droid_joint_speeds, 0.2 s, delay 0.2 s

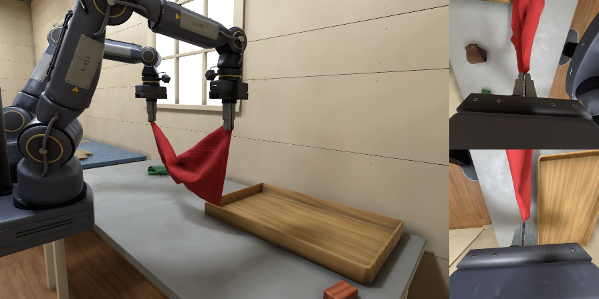R joints 29 15 17 79 -24 82 -101, 443 -411 1149, 0 0 -100, 100 0 0, 3. L joints -29 33 11 80 -22 82 -45, 441 -4 1150, 0 0 -100, -100 -1 0, 2. Torso joints 570. Base. Camera -101 -921 1208, 71 68 -17, 70 -72 3

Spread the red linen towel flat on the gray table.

[-0.51, 0.15, 0.16, 0.11, -0.07, 0.04, 0.73, 1.00, 0.52, -0.32, -0.12, 0.13, -0.01, -0.01, -0.65, 1.00, 0.000, 0.000, 0.000, 0.00]
